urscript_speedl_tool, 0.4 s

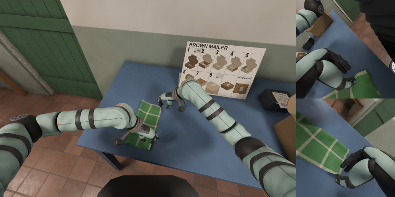R 88 542 391, 0 100 0, -85 0 52, 20, tips 13 23 104, 18 56 105, 3 55 105. L 0 543 202, 0 100 0, -100 0 9, 20, tips 13 -23 104, 18 -56 106, 4 -55 105. Base. Head 0 46. Camera 607, 0 77 63, 100 0 0

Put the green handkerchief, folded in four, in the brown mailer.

speedl(in_tool([0.032, -0.021, -0.026, 0.00, 0.00, 0.44]), a=5) # right
rq_move(189) # right
set_thumb([0.000, 0.000, 0.000]) # right
set_index([0.000, 0.000, 0.000]) # right
set_middle([0.000, 0.000, 0.000]) # right
speedl(in_tool([-0.028, 0.046, -0.027, 0.00, -0.02, -0.37]), a=5) # left
rq_move(190) # left
set_thumb([0.000, 0.000, 0.000]) # left
set_index([0.000, 0.000, 0.000]) # left
set_middle([0.000, 0.000, 0.000]) # left
set_base([0.000, 0.000, 0.000])
set_head([0.00, 0.00])
